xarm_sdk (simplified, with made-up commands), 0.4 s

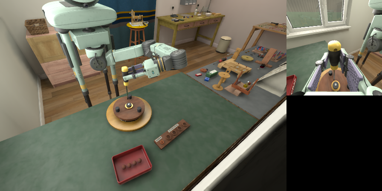R 613 19 278, -48 -82 -32, -86 51 -1, 32. Base. Camera 1083 -218 619, -61 43 -67, 56 83 2
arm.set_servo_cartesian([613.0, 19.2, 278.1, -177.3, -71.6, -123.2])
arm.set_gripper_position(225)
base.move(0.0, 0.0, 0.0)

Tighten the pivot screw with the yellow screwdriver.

arm.set_servo_cartesian([608.2, 19.5, 278.4, -177.5, -71.6, -97.9])
arm.set_gripper_position(0)
base.move(0.1, 0.0, 0.0)
